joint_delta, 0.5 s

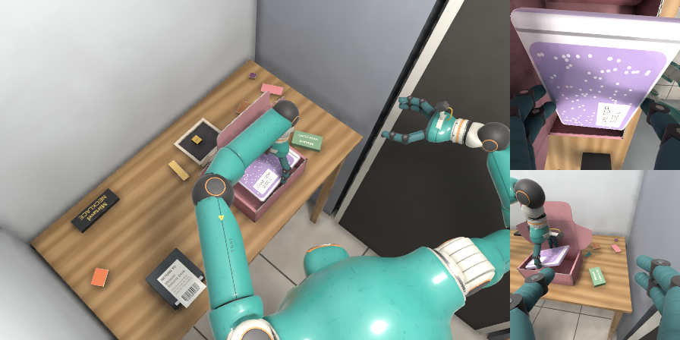R joints 4 61 43 128 96 -65 77, 423 -351 1120, 75 54 -38, 59 -81 2, 100, tips 0 -59 146, 12 58 146, -12 58 146. L joints 106 18 -83 61 95 -93 89, 514 -26 927, -5 17 -98, -91 -42 -3, 110, tips 0 65 146, 12 -67 146, -12 -57 148. Torso joints 464. Base. Camera -13 270 2023, 43 -21 -88, -39 -92 3

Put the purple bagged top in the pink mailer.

R500500500500500500500501t500500500i500500500m500500500 L433547500559449595501485t500488503i500515503m500505501 B500500500
